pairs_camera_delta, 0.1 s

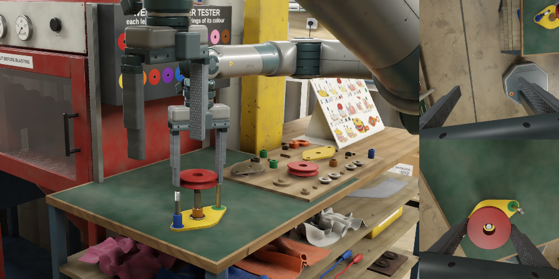R -26 88 1161, -2 97 25, 94 -6 33, 90. L -60 1 763, -1 97 25, 58 -19 79, 128. Base. Camera 474, 2 -97 -25

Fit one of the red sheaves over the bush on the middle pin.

R: position x=+0 y=+25 z=+7 grip=-9 | L: position x=+0 y=+0 z=+0 rotation rx=+0.0 ry=+0.0 rz=+0.1 | base forward=+0 left=+0 turn_left=+0.0
